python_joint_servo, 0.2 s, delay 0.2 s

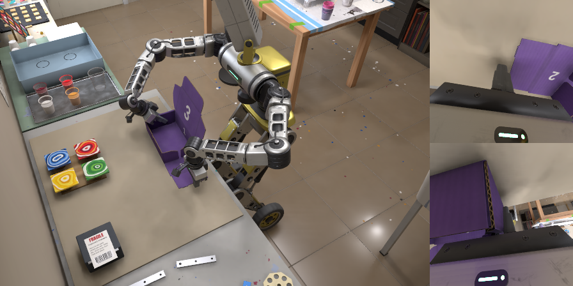R joints 93 21 -110 69 -49 102 47, 402 -117 44, -67 3 -74, -4 -100 0, 9. L joints 100 58 -107 106 -87 80 44, 429 274 36, 0 0 -100, -4 -100 0, 0. Torso joints 315. Base. Camera 783 1088 1196, -33 -61 -72, -88 47 0
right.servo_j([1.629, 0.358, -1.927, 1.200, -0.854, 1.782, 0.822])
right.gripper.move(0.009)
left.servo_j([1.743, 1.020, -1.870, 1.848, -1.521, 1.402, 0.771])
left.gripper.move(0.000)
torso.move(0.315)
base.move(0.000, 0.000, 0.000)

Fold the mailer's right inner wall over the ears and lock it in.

right.servo_j([1.627, 0.358, -1.928, 1.199, -0.855, 1.781, 0.819])
right.gripper.move(0.000)
left.servo_j([1.704, 0.990, -1.878, 1.839, -1.547, 1.364, 0.796])
